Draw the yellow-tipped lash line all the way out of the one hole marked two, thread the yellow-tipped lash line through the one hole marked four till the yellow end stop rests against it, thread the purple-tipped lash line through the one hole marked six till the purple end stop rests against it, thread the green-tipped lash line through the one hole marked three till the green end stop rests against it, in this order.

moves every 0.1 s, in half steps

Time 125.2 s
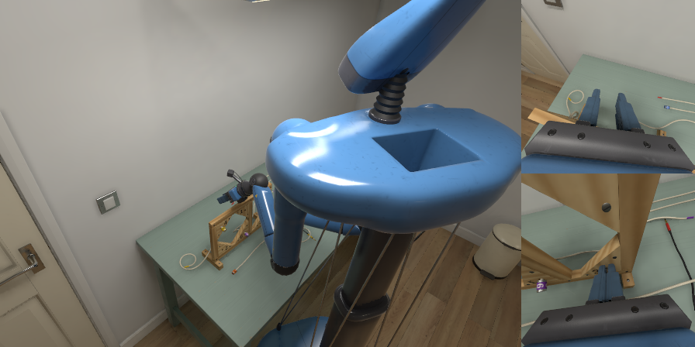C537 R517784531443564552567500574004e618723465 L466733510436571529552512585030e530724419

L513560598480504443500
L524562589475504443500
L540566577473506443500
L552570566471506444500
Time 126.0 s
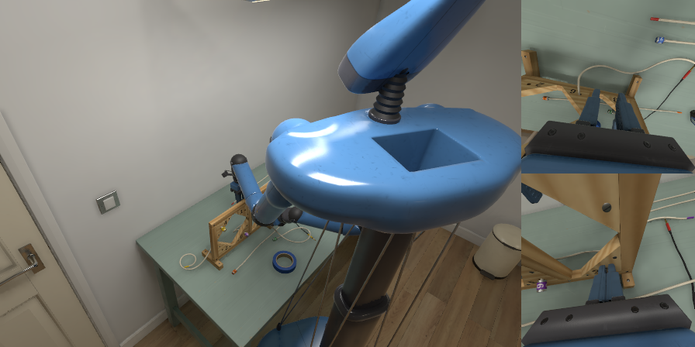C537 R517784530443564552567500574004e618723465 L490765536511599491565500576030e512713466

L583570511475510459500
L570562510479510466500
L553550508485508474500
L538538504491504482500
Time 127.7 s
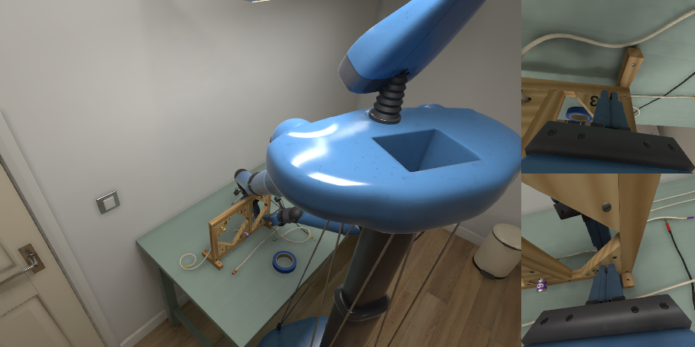C537 R517784530443564552567500574004e618723465 L508788538538588472570493571005e507695489

R500498500500500500526 L500500500500500500497
L500500500500500500505
hold
hold
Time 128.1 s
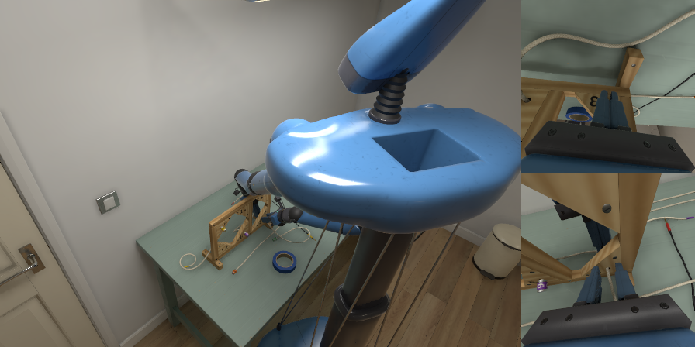C537 R517784530443564552567500574030e618723465 L508788538538588472570493571005e507694490

hold
hold
R503496498 L494498502501500502500
R508490494 L486496508504500502500
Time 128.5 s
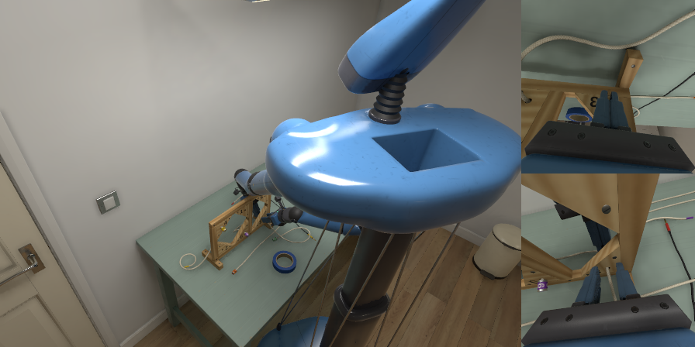C537 R517783530443564552567500574030e618723465 L508788539537589472570493571005e507695490

R513480488 L471492514508500504500
R520466480 L452488519512498509500
R527458475 L438486511510494510500
R527456475 L432484496507492510500
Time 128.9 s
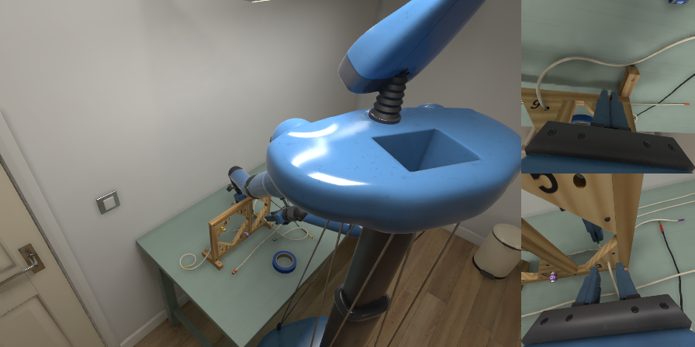C537 R521777527443564551567500574030e625724461 L498786542533592479568492572005e505697487

R523462478 L422486476500490510500
R515472484 L412486458496488511500
R510484490 L405486449492486513500
L404488444492484513500
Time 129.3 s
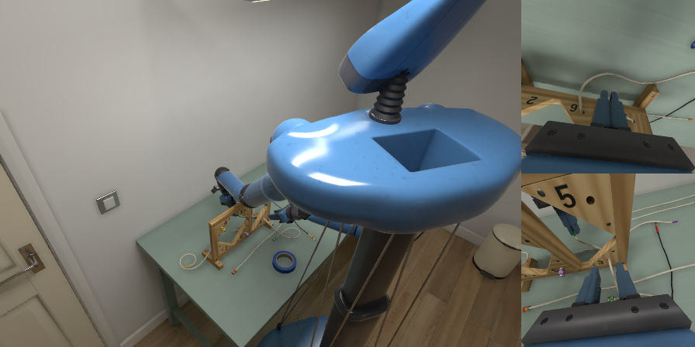C537 R526770523443564551567500574030e630724458 L477782532526594480561500580005e500701479

L405488443492484513500
L406486440494484515500
R500498500 L407488439496484515500
L408490436496484515500
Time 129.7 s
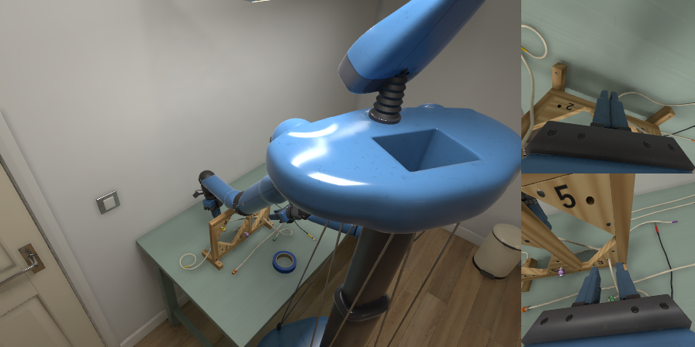C537 R525770523443564552567500574030e631724458 L456780519519596480549508587005e494704471

L407490435498484517500
L408490436500484517500
L410492435500484517500
L411492434500484517500
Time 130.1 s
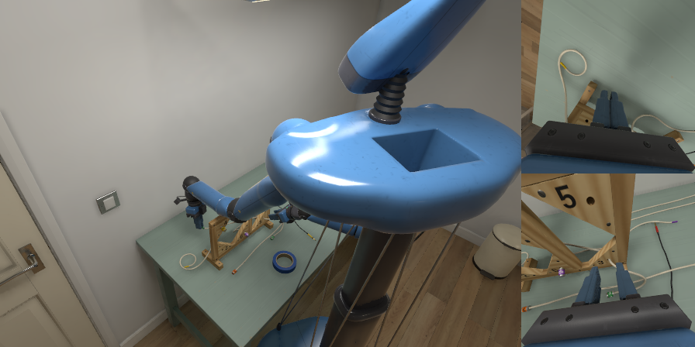C537 R525770523443564552567500574030e631724458 L436778504510598482536514592005e489706463

L410490435502484516500
L410490435502484516500
L408488436502482516500
L407488435502482516500
